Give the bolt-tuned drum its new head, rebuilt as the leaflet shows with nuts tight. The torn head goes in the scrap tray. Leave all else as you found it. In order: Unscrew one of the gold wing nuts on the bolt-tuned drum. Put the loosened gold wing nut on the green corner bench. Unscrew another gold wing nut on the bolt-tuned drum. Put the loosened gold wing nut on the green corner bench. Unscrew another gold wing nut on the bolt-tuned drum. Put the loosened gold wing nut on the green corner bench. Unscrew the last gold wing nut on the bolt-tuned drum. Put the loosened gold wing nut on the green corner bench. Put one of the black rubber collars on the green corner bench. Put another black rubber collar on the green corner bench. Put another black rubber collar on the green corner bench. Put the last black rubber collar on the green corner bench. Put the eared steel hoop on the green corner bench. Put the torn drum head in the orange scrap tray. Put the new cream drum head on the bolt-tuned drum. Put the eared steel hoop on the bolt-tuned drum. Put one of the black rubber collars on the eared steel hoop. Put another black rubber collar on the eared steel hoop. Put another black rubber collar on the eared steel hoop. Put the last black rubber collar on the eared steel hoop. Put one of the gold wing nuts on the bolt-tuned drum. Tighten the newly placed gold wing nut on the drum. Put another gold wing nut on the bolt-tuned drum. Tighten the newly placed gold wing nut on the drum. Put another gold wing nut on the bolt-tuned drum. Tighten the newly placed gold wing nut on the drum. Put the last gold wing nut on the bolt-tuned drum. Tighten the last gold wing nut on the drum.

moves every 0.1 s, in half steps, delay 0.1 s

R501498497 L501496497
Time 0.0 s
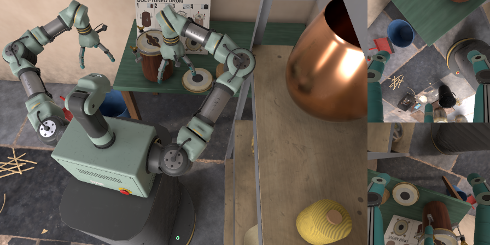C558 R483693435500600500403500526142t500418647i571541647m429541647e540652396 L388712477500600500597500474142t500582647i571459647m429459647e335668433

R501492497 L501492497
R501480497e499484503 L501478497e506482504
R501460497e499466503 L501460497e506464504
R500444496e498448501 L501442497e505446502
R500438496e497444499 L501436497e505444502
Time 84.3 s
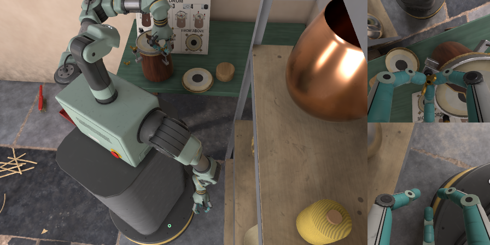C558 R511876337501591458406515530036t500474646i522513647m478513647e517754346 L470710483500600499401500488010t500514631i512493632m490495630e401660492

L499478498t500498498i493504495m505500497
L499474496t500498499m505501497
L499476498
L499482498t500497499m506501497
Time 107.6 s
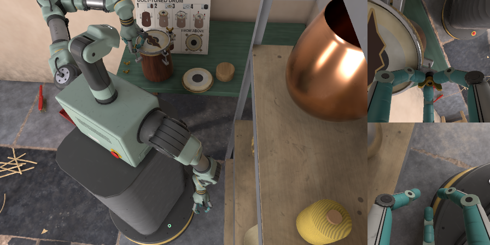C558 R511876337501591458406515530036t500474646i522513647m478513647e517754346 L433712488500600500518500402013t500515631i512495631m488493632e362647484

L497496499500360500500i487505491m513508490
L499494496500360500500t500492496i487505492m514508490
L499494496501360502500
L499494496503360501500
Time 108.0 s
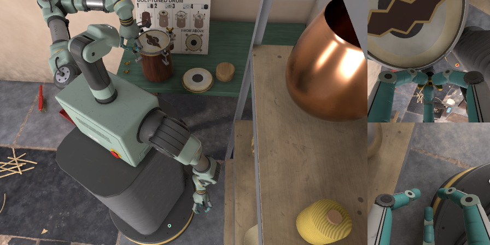C558 R511876337501591458406515530036t500474646i522513647m478513647e517754346 L432712488500600500586500448010t500514630i511496631m488492632e362650485

L499496496503360501500t500493496m513509490
L499496496502360499500t500494497i489503492m512508491
L499496496500360500500t500495497i490503493m511508492
L499496496500360500500t500496497i491502493m510508492
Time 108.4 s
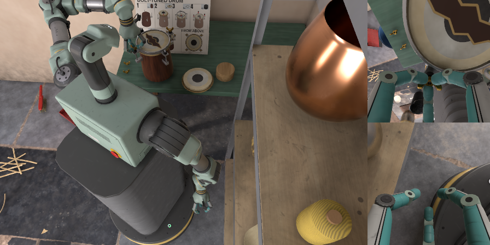C558 R511876337501591458406515530036t500474646i522513647m478513647e517754346 L432712488500600500596500530010t500514631i511496632m488492632e362653485

L499496496500360500500t500496498i491502494m510507493
L500496496500360500500i492501494m509507493e499512503
L500496496500360500500i492501495
L500496496500360500500t500497498
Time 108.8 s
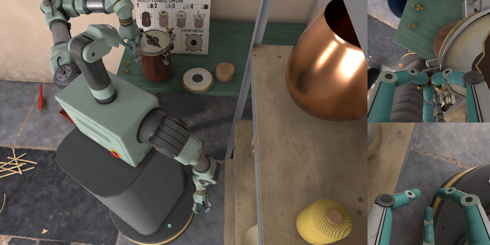C558 R511876337502591458406515530036t500474646i522513647m478513647e517754346 L432711488500600499541501591010t500514631i511496632m488492632e362655486

L500496496501360502500
L500496496501360502500
L501496497500360500500
L501496497500360500500
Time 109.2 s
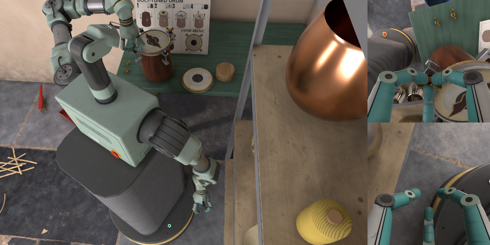C558 R511876337501591458406515530036t500474646i522513647m478513647e517754346 L432711487500600499460500591010t500514631i511496632m488493632e362659486

L501496497500360500500
L503496497500360500500
L502496499500360500500
L502496499500368500500e508516504
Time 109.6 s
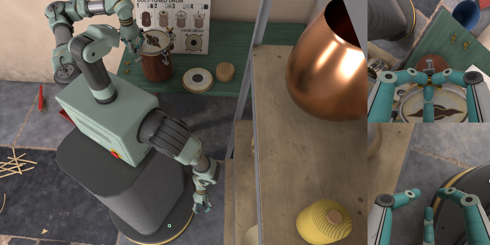C558 R511876337501591458406515530036t500474646i522513647m478513647e517754346 L432711487500600500405500531010t500514631i511496632m488493632e363663487

L501496497500408500500m509508492
L499496498500452500500
L499496498t500497499i493500496m508507494
Lt500498500i494499497m507506495
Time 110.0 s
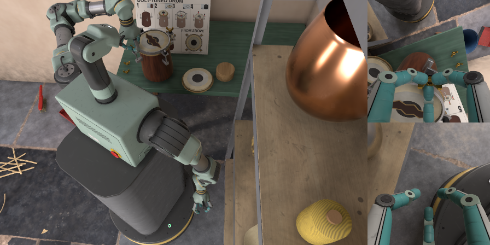C558 R511876337501591458406515530036t500474646i522513647m478513647e516754346 L432711487500600500401500490010t500514631i511496632m488493632e363664487

Lt500498499i494499496m508506494
Li495500497m506505495
L499496498500502500500t500499499i498500499m502502498
L498496501500506500500t500501500i501500500m499500500
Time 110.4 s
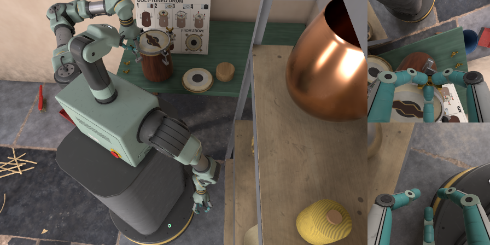C558 R511876337501591458406515530036t500474646i522513647m478513647e516754346 L432711487500600500400500490011t500514631i511495632m488493632e363664487

L498496501500508500500t500502500i502499500m498499500
L499496503500516500500t500504500i503499500m497498500
L498498501500554500500t500505500i503498500m497498500
L498498501500600500500t500513501i513491500m490494500
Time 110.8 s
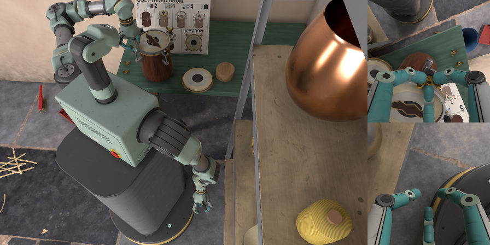C558 R511876337501591458406515530036t500474646i522513647m478513647e516754346 L432711487500600499400500502018t500518631i514494632m485491633e363664487

L500498500500634500500t500517502i513491500m489494500
L499498498500644500500t500517502i510493500
L501498497500646500500t500505500
L500496496500646500500t500497499
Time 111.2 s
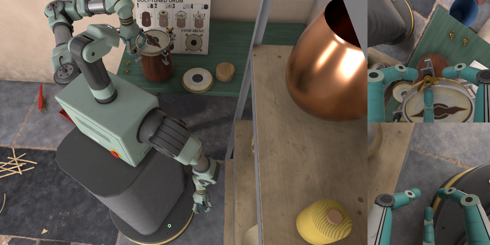C558 R511876337501591458406515530036t500474646i522513647m478513647e516754346 L432711488500600499434500575047t500536633i526486632m475485633e363660487

L500496496500646500500i500499500
L499496496500644500500
L499498498500646500500
L499498498500646500500t500499500e499474496
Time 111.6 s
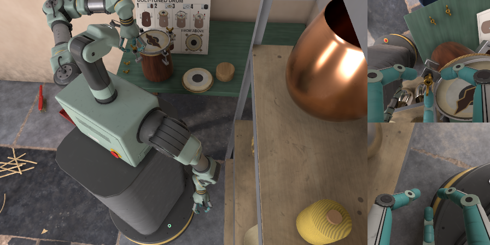C558 R511876337501591458406515530036t500474646i522513647m478513647e516754346 L432711488499600499515501599044t500531632i526485632m474485633e363657486

L499498498500646500500
L501496497499644498500
L500496496500644500500
L501496497500646500500
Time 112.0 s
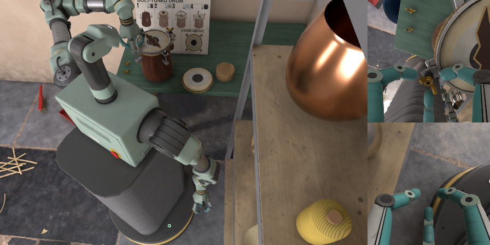C558 R511876337501591458406515530036t500474646i522513647m478513647e516754346 L432711488499600500586501552044t500530632i526485632m474485633e362653486

L499498498502646499500
L499498498499646498500
L499498496500646500500
L499496496500646500500
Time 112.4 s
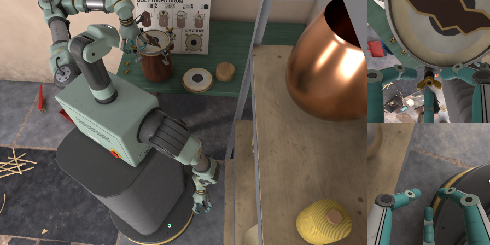C558 R511876337501591458406515530036t500474646i522513647m478513647e516754346 L432711488500600500594500467044t500530632i526485632m474485633e362650485

L499496498500646500500
L499496498500646500500
L501496497500646500500e503480497
L501498497500644500500
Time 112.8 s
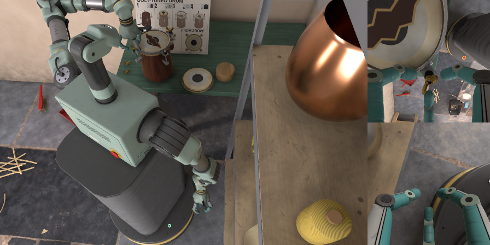C558 R511876337501591458406515530036t500474646i522513647m478513647e516754346 L432711488500600500534500406044t500530632i526485632m474485633e362648484

L501498497500644500500
L499498498500636500500
L499496498500598500500
hold
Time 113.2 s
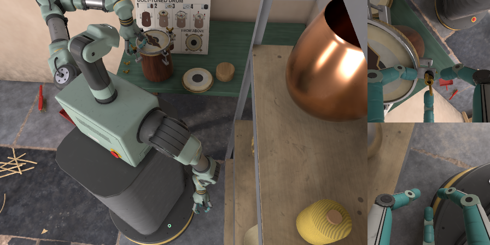C558 R511876337501591458406515530036t500474646i522513647m478513647e516754346 L432711488500600500456500410044t500530632i526485632m474485633e362645484

hold
L499498498
L499498498500500500500
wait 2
L502498499500504500500t500495500i497502500m504502500
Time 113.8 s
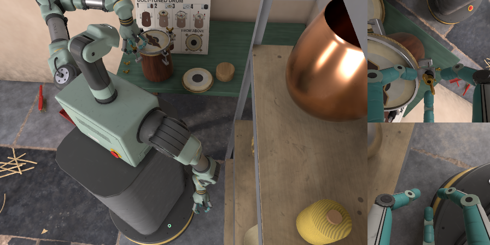C558 R511876337501591458406515530036t500474646i522513647m478513647e516754346 L432711488500600500451500413044t500530632i526485632m474485633e362645484

L503498501500508500500t500487500i490506500m510506500
L503498501500512500500m510506500
L502498499500504500500t500490500i490506500m511506500
L499498498500462500500t500503500i499501499m501501499
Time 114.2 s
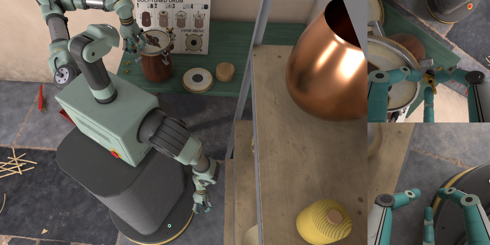C558 R511876337501591458406515530036t500474646i522513647m478513647e516754346 L433711488500600500446500416021t500518632i517490633m484491633e363645484

L497496497502414499500t500501498i496502497m504502496
L497498497500378500500t500497496i492504494m508504493
L497498497500366500500t500489494i486508491m514508491e496510501
L496496495500362500500
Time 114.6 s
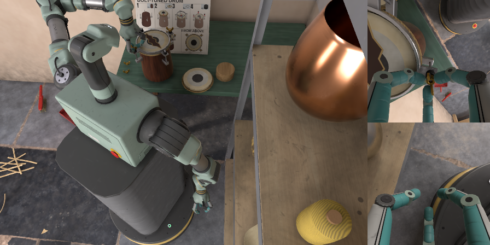C558 R511876337501591458406515530036t500474646i522513647m478513647e516754346 L432712488500600500504500400011t500516630i510494628m491492628e362647484

L496496495500362500500i492505495m508507495
L496496495500362500500t500492496i491505494m507507495
L496496495500362500500
L498498494501362502500
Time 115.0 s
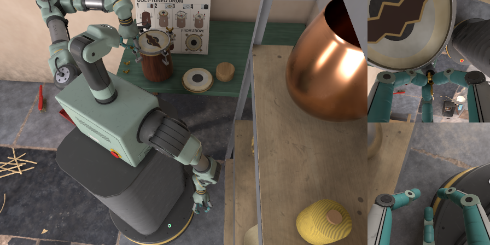C558 R511876337502591458406515530036t500474646i522513647m478513647e517754346 L431711488500600500576500435010t500516631i510494629m492492629e361649484

L498498494501362502500t500492495
L500498494500362500500
L500498494500362500500e501514504
L500498494500362500500
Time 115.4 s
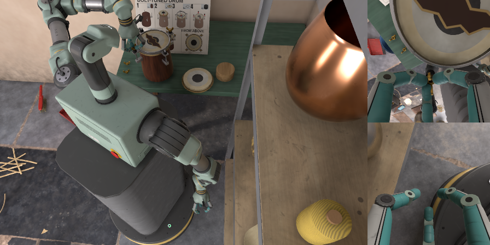C558 R511876337501591458406515530036t500474646i522513647m478513647e517754346 L431711487500600500599500513010t500516631i510494629m492492629e361652485

L502498493501362502500
L502498495501362502500
L502498495500362500500
L503498497500362500500
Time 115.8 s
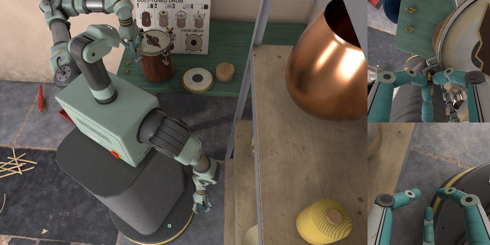C558 R511876337501591458406515530036t500474646i522513647m478513647e517754346 L432711487499600500557500582010t500516631i510494629m492492629e362655486

L503498497500362500500
L503498497500362500500t500493496i493504495m504507496e506512504
L504498499500362500500i491505494m506508495
L504498499500362500500t500492495i491505493m506508494
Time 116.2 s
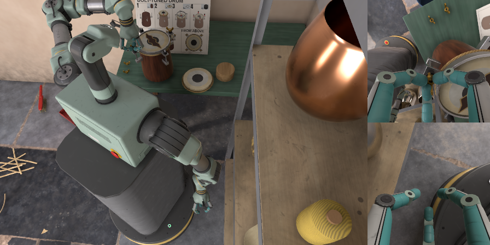C558 R511876337501591458406515530036t500474646i522513647m478513647e516754346 L432711487500600500478500598009t500516631i510494629m492492629e362657486

L503498501500360500500
L503498501500360500500
L501498502500362500500
L501498502500362500500
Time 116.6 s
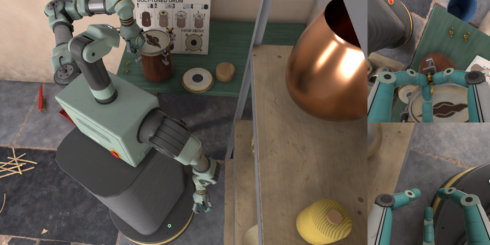C558 R511876337501591458406515530036t500474646i522513647m478513647e516754346 L433711487500600500413500549009t500516631i510494630m492492630e363661487

L501498502500370500500
L500498500500408500500
L499498498500452500500
Lt500495497i495503496m502506497
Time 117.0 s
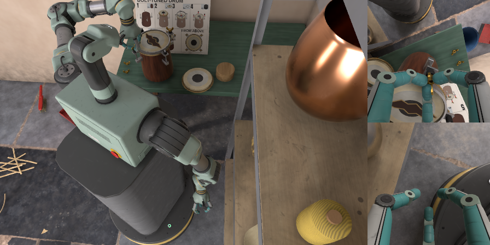C558 R511876337501591458406515530036t500474646i522513647m478513647e516754346 L433711488500600500400500491009t500516631i510494630m492492630e364664488

Lt500494496i493504494m503507496
Lt500494497i494503495m503506497
Lt500496498i496502497m502504498
L497498499500504500500t500499499i499501499m501502499
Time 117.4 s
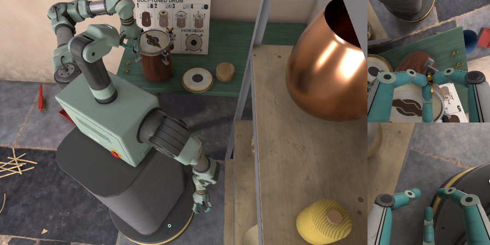C558 R511876337501591458406515530036t500474646i522513647m478513647e516754346 L433711488500600500401500489010t500516631i510494629m492492630e364664488

L495498498500506500500t500501500i501500500m499500500
L493498498500508500500t500502500i502499500m498499500
L493498498500516500500t500504500i503499500m497499500
L493498498500554500500t500505500i504498500m496499500
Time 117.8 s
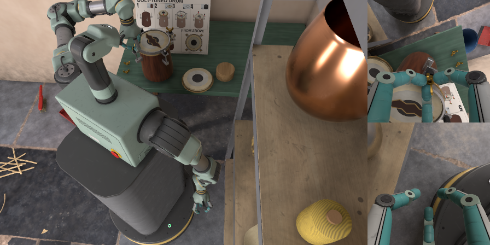C558 R511876337501591458406515530036t500474646i522513647m478513647e516754346 L433711487500600499400500495014t500518631i511493629m491490630e363664487

L496498500499596498500t500512501i514492502m485494502
L497498499499626498500t500510501m481493502
L499496498500636500500t500507501i512494502m483495502
L499496498502640499500i506497502m494498502
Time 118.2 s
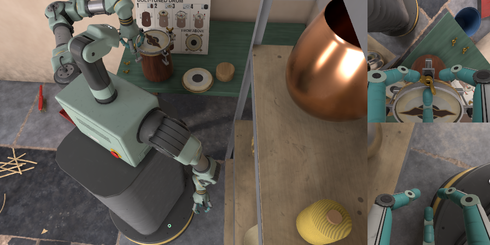C558 R511876337501591458406515530036t500474646i522513647m478513647e516754346 L432711488500600499417500556042t500529632i524486632m474484632e362661487

L501496497502642499500m500501501e501474497
L501498497500640500500i500500501
L501498497500640500500
L499498498500640500500
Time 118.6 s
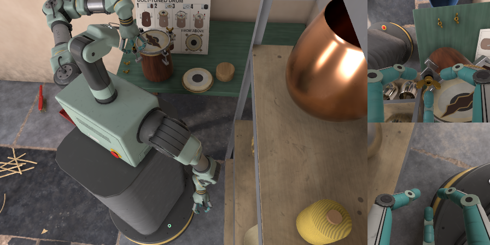C558 R511876337501591458406515530036t500474646i522513647m478513647e516754346 L432711488500600500487500599044t500530632i526485633m474485633e362657486

L499496498500640500500
L499496498500640500500
L500496496500640500500
L500498496500640500500
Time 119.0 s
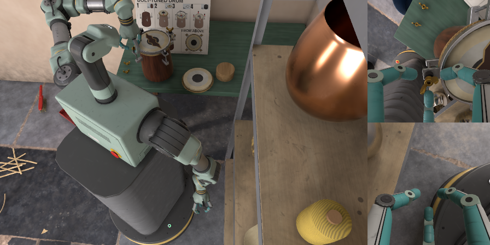C558 R511876337501591458406515530036t500474646i522513647m478513647e516754346 L432711488499600500566501575044t500530632i526485633m474485633e362654486

L499498496500640500500e500476496
L499498498500640500500
L499496498500640500500
L499496498500640500500
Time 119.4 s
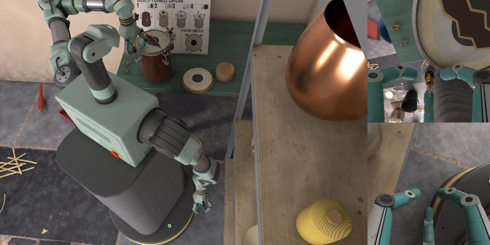C558 R511876337501591458406515530036t500474646i522513647m478513647e517754346 L432711488499600500600501501044t500530632i526485633m474485633e362650485

L499496498499640498500
L499498498499640498500
L501498497500640500500
L501498497502640499500
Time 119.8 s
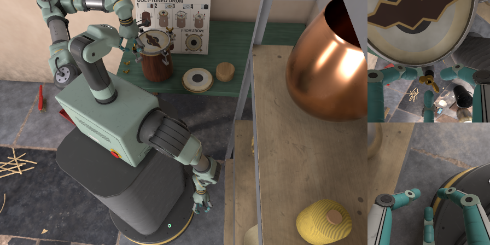C558 R511876337501591458406515530036t500474646i522513647m478513647e517754346 L432711488500600500567500426044t500530632i526485633m474485633e362648484

L501496497500642500500
L499496498500640500500
L499498496500640500500
L499498498500640500500e503482497
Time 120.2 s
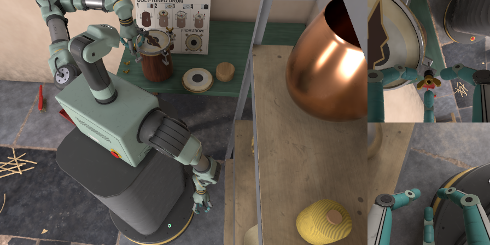C558 R511876337501591458406515530036t500474646i522513647m478513647e517754346 L432711488500600500489500401044t500530632i526485633m474485633e362646484

L499498498500634500500
L499496498500594500500
hold
hold
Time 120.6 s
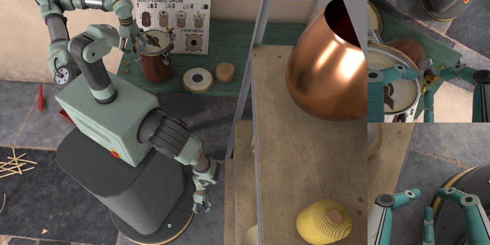C558 R511876337501591458406515530036t500474646i522513647m478513647e517754346 L432711488501600500433500426044t500530632i526485633m474485633e362644483

hold
L501498497500500500500
Lt500495500i496502500m504502500
L501500497500502500500t500487500i489506500m510506500
L500500500i489506500m510506500
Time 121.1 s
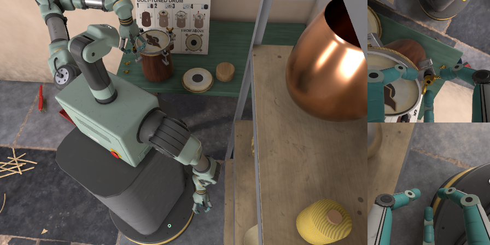C558 R511876337501591458406515530036t500474646i522513647m478513647e517754346 L432711488501600500432500426035t500525632i522487633m477487633e362644483

L500502500501504502500t500490501i489506500m511506500
L500500500501496502500t500494500i495503499m505502499
L499498498500456500500t500499500i496502499m505502500
L499496496500406500500t500498500i499501500
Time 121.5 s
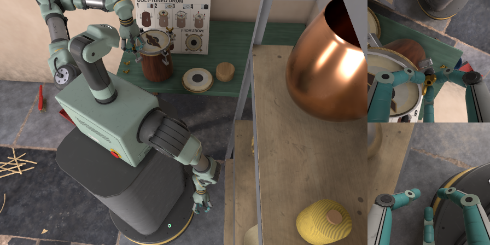C558 R511876337501591458406515530036t500474646i522513647m478513647e517754346 L432712488500600500436500423015t500516633i513492633m486492633e362644484

L499496496502370499500t500500498i497502498m503502498
L500496494500360500500t500496496i492505495m506504495
L500498496500358500500t500493494i488507491m509506492
L500496496500358500500e503510503
